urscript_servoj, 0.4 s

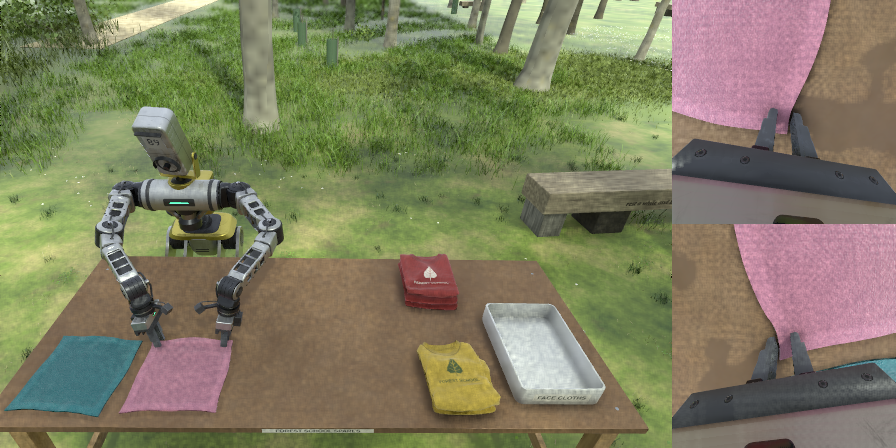R joints 92 -7 -106 33 -71 74 -51, 596 34 755, 9 17 -98, 100 -2 9, 19. L joints 90 34 -94 57 -81 78 -69, 597 243 755, 9 -18 -98, -100 1 -9, 20. Torso joints 227. Base. Camera 1523 551 1803, -84 3 -54, 3 100 2
servoj([1.6106, -0.1272, -1.8414, 0.5673, -1.2344, 1.2841, -0.8969]) # right
rq_move(210) # right
servoj([1.5626, 0.5991, -1.6388, 1.0010, -1.4055, 1.3588, -1.2057]) # left
rq_move(209) # left
set_torso([0.227])
set_base([0.000, 0.000, 0.0000])

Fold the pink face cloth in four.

servoj([1.5866, -0.1785, -1.8354, 0.4490, -1.2308, 1.2989, -0.9595]) # right
rq_move(242) # right
servoj([1.5529, 0.5651, -1.6354, 0.9337, -1.3980, 1.3636, -1.2380]) # left
rq_move(242) # left
